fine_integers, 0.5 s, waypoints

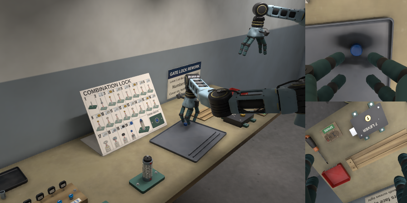R 471 -199 379, 0 0 -100, 44 90 0, 112, tips 19 -66 131, 19 66 131, -19 66 131, -19 -66 131. L 587 170 45, 0 0 -100, 3 -100 0, 30, tips 18 23 131, 19 -23 131, -19 -23 131, -19 23 131. Base. Camera -143 1153 660, 66 -64 -39, -69 -72 2
47125,-19916,37851,-7175,-30566,35,11170,1856,-6586,13115,1857,6571,13121,-1857,6571,13121,-1857,-6572,13121,58704,16973,4483,-31379,-472,-20,3039,1849,2330,13128,1857,-2329,13139,-1857,-2307,13091,-1857,2298,13088,0,0,0

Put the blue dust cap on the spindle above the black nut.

47095,-19916,37861,-7175,-30567,37,11170,1856,-6583,13116,1857,6567,13122,-1857,6567,13122,-1857,-6567,13122,58674,17007,1677,-31376,-473,-17,3089,1899,2306,13064,1857,-2370,13127,-1857,-2352,13072,-1857,2346,13070,0,4,0
